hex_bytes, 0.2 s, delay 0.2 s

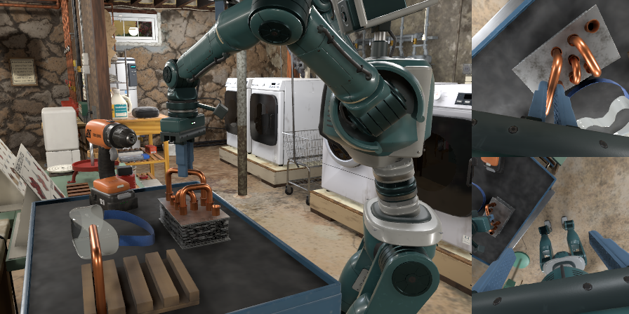R -24 -102 1116, 0 100 0, 23 0 97, 110. L -113 217 864, 0 100 1, -41 1 -91, 11. Base. Camera 344, 0 21 98, 100 1 0

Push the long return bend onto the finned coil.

8008008008008008000008048037EC7F87FF7FEC73800800800
